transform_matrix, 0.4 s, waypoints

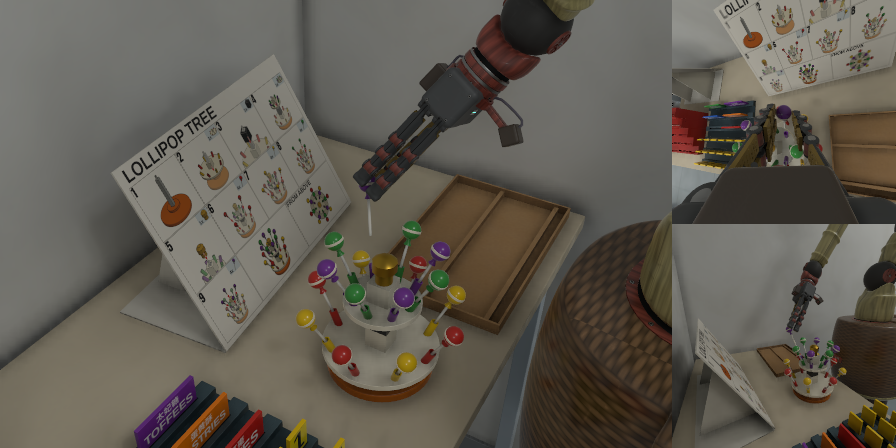R 454 39 250, 47 42 -78, 20 -91 -37, 26. Base. Camera -51 712 788, 53 -61 -59, -76 -65 0
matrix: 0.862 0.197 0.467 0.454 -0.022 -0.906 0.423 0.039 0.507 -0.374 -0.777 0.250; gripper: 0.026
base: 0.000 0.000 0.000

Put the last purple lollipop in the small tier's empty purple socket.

matrix: 0.847 0.244 0.471 0.445 0.042 -0.916 0.399 0.051 0.529 -0.319 -0.786 0.224; gripper: 0.020
